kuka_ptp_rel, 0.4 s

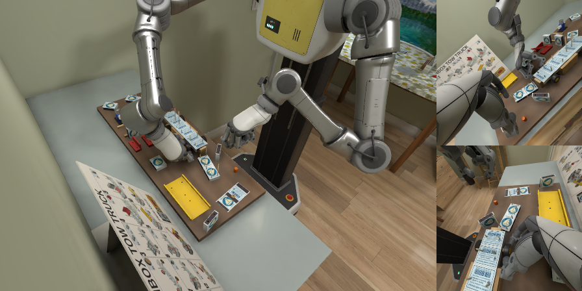R joints 78 20 -99 68 129 -62 -22, 528 3 888, -63 -28 -72, 6 91 -41, 15, tips 16 27 122, 18 69 124, 7 48 71, -11 45 64. L joints 11 34 -43 144 7 -98 47, 442 157 985, 0 -1 -100, -98 20 0, 22, tips 15 -24 122, 17 -78 123, 7 -47 80, -10 -43 71. Torso joints 844. Base. Camera 879 525 1535, -49 -51 -70, -77 64 7

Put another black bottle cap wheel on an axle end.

R: PTP_REL {A1 0.06, A2 0.18, A3 -0.04, A4 0.47, A5 -0.06, A6 0.20, A7 0.23}
R: GRIP(0.5)
R: SET_thumb({thumb_x -0.1, thumb_y -1.1, thumb_z 0.4})
R: SET_index({index_x -0.3, index_y 1.1, index_z 0.2})
L: GRIP(22.1)
